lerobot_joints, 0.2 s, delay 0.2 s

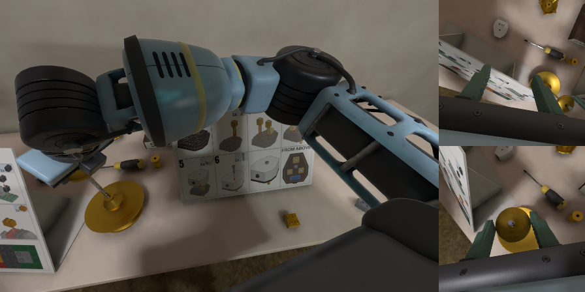R joints 128 2 -86 96 -112 68 54, 495 170 216, 42 45 -79, 72 -69 0, 55. L joints 133 53 -71 86 -93 104 29, 582 360 332, 31 -2 -95, -7 -100 0, 64. Torso joints 362. Base. Head -20 46. Camera 206 -28 484, 65 -24 -72, -34 -94 0
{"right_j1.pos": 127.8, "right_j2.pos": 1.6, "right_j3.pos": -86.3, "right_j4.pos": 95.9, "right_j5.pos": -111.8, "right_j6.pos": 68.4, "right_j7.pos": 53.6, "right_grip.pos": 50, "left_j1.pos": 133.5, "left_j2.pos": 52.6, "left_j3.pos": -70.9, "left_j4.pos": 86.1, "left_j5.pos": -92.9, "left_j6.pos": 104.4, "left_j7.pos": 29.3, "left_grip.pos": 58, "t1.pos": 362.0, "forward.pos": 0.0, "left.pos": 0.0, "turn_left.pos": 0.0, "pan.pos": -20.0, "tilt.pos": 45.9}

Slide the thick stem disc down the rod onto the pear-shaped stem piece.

{"right_j1.pos": 121.2, "right_j2.pos": 1.8, "right_j3.pos": -92.7, "right_j4.pos": 97.4, "right_j5.pos": -120.4, "right_j6.pos": 63.5, "right_j7.pos": 57.4, "right_grip.pos": 40, "left_j1.pos": 133.4, "left_j2.pos": 52.6, "left_j3.pos": -70.9, "left_j4.pos": 86.2, "left_j5.pos": -92.8, "left_j6.pos": 104.3, "left_j7.pos": 29.3, "left_grip.pos": 58, "t1.pos": 362.4, "forward.pos": -0.1, "left.pos": 0.1, "turn_left.pos": 0.0, "pan.pos": -20.0, "tilt.pos": 45.9}
